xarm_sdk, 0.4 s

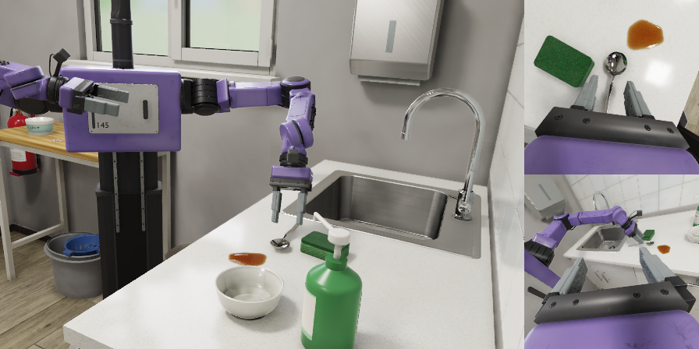R 353 -1 1203, 15 97 -19, 97 -19 -17, 94. L 561 378 966, 45 -20 -87, -52 -85 -8, 48. Camera 1435 57 1348, -92 27 -29, 26 96 5
right.set_servo_cartesian([353.4, -1.3, 1203.1, -137.3, -75.3, 37.4])
right.set_gripper_position(850)
left.set_servo_cartesian([561.4, 377.5, 965.5, -174.9, -28.9, -34.1])
left.set_gripper_position(433)

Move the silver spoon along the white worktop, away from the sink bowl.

right.set_servo_cartesian([352.9, -1.3, 1203.3, -137.2, -75.3, 37.4])
left.set_servo_cartesian([560.9, 378.2, 951.8, -174.8, -26.9, -33.6])
